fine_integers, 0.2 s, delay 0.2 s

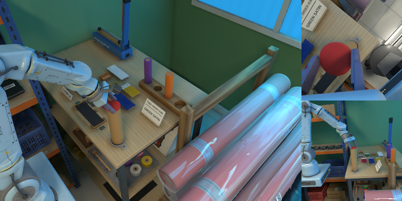R 449 27 235, 40 -33 -85, -64 -77 0, 56. Base. Camera 126 -566 917, 47 54 -69, 75 -66 0
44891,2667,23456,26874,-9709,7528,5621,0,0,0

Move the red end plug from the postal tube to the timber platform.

44865,2675,23736,26871,-9679,7548,4643,3,-25,0
